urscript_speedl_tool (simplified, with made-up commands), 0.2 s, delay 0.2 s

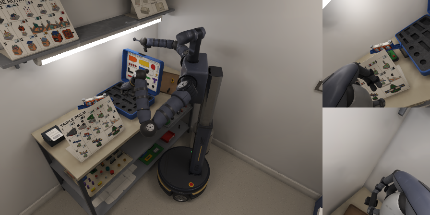R -137 878 1981, -7 94 33, 32 -29 90, 12, tips 15 29 123, 19 66 125, 6 45 62, -10 43 56, -22 42 51. L -191 804 1081, 1 100 0, 88 -1 -47, 21, tips 15 -29 125, 24 -65 125, 7 -65 125, -10 -41 66, -21 -39 60. Base. Camera 1192, 1 64 77, 100 -2 0

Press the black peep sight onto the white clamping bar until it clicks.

right: speedl(in_tool([0.015, -0.137, -0.208, 0.05, 0.44, -0.48]), a=5)
right: rq_move(255)
right: set_thumb([0.005, -0.008, 0.004])
right: set_index([-0.005, 0.009, 0.010])
right: set_middle([0.000, 0.000, 0.000])
right: set_ring([0.000, 0.000, 0.000])
right: set_little([0.000, 0.000, 0.000])
left: speedl(in_tool([0.000, 0.000, 0.000, 0.00, 0.00, 0.00]), a=5)
left: rq_move(198)
left: set_thumb([0.000, 0.000, 0.000])
left: set_index([0.000, 0.000, 0.000])
left: set_middle([0.000, 0.000, 0.000])
left: set_ring([0.000, 0.000, 0.000])
left: set_little([0.000, 0.000, 0.000])
set_base([0.000, 0.000, 0.00])
